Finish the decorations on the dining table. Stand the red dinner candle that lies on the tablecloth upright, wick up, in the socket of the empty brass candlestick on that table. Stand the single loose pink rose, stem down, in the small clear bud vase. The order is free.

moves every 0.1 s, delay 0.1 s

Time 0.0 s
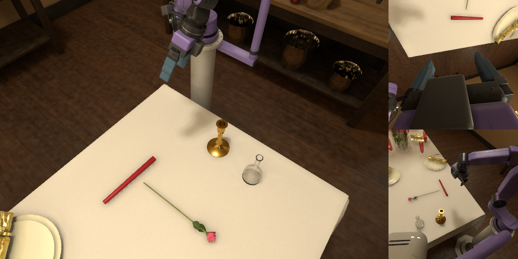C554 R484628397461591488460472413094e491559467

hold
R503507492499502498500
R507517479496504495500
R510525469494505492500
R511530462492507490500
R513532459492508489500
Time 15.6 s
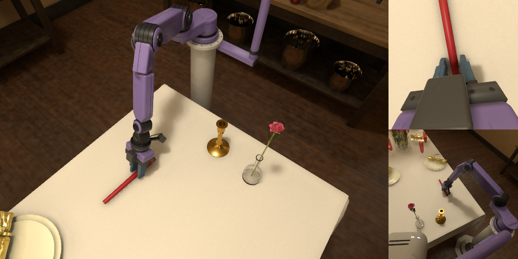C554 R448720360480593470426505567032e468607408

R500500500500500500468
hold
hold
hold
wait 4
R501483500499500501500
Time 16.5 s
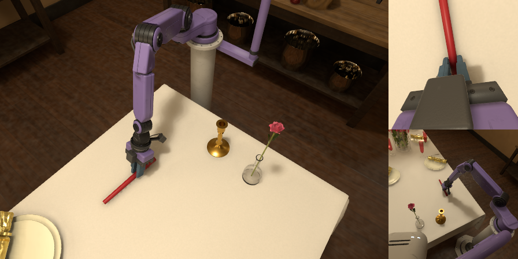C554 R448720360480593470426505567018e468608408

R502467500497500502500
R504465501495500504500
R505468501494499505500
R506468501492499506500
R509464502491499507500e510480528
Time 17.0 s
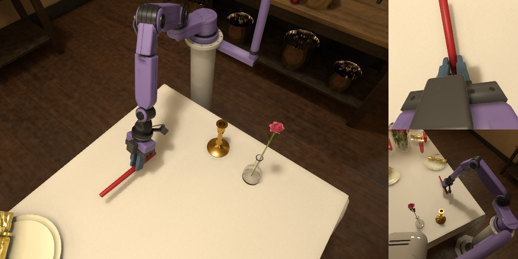C554 R450705360475590464425506566018e470597417

R514458502489498508500e514475529
R519454504487498509500e517475532
R522453506487498509500e519477535
R526454506487498509500
R530456508486498510500
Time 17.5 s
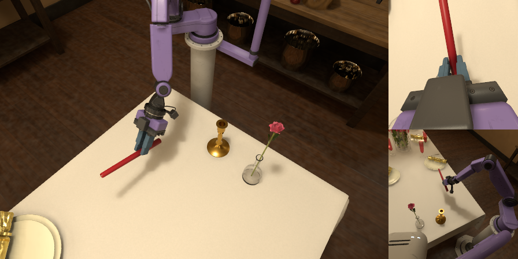C554 R458681362464575444422509562018e478585435

R534460509486497510500
R537463510487497510500
R539467512487498510500
R542471513486498510500
R545476514486498510500
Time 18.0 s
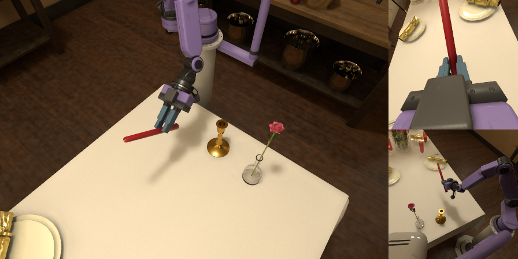C554 R477659368456550425417509555018e491576449

R547483515486498510500
R548490516486498510500
R548496516486498510500e546515487
R546503516486498510500e552520482
R542509515487498510500e552528485
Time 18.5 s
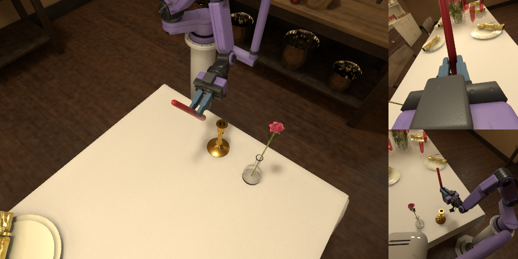C554 R503651378453519414413508549018e512579449

R534514512490499507500e546529488
R527518508495500504500e537526491
R517515505498500502500
R507507502
hold
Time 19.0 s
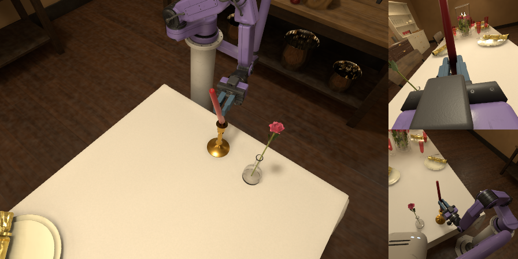C554 R521658384454499411412506546018e534593444

hold
hold
R499504500500499500500
R499507500499499501500
R500506500497499502500
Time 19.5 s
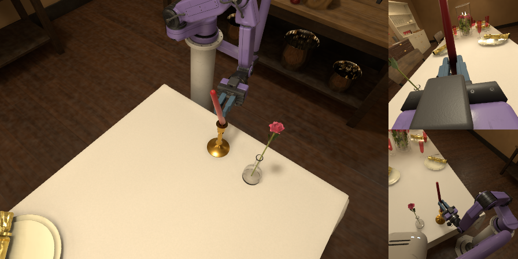C554 R521660384455499411411506545018e535594444

R501504501495500503500
R504503505492500506500
R506502508489500509500
R507503509488500510500
R507507509488500510500
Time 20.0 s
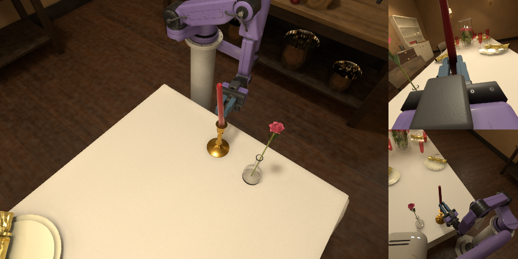C554 R523662387456481412410503544018e540604442

R506510507490500508500
R504511505493500506500
R502510503496500503500
R500509501
hold
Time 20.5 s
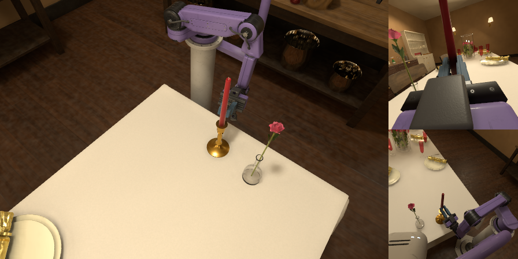C554 R525667390459463416410500544018e546619440

hold
hold
R500500500500500500535
hold
hold
hold
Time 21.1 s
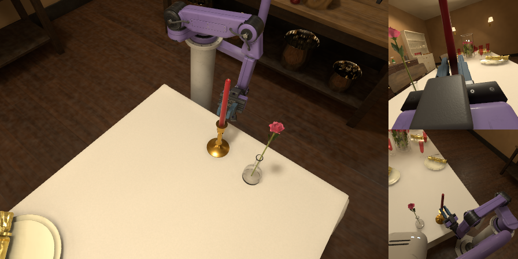C554 R525667390459464416410500544039e546621439

hold
hold
R503500505500500500540
R509500515500500500540
R517500522500500500511e521500519
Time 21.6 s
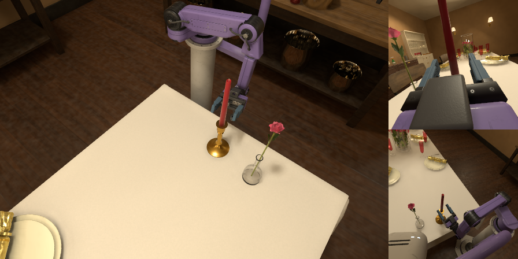C554 R525667391459464416410500544083e546621440

R525500523e529500520
R531500519e530500518
R532500511e526500512
R530500504e518501507
R526500499
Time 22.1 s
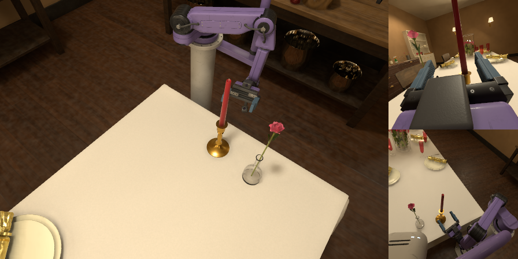C554 R539667401459464416410500544094e560621450

R518500498
R508500499
hold
R500500500
hold
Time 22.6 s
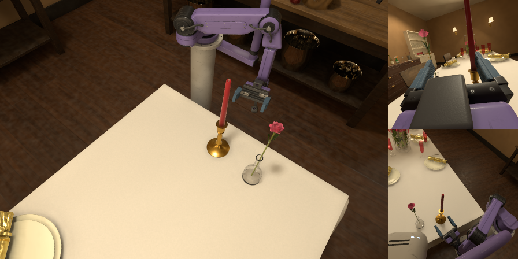C554 R547667401459464416410500544094e563621451

hold
hold
hold
hold
hold
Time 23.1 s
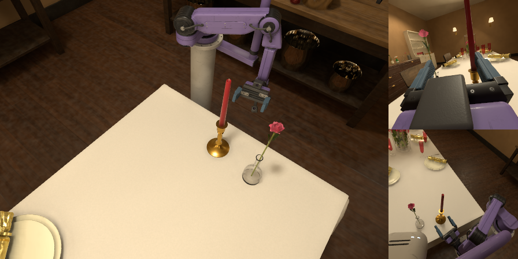C554 R547667401459464416410500544094e563621451

hold
hold
hold
hold
hold
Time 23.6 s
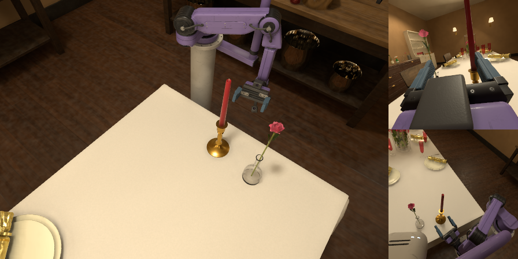C554 R547667401459464416410500544094e563621451

done
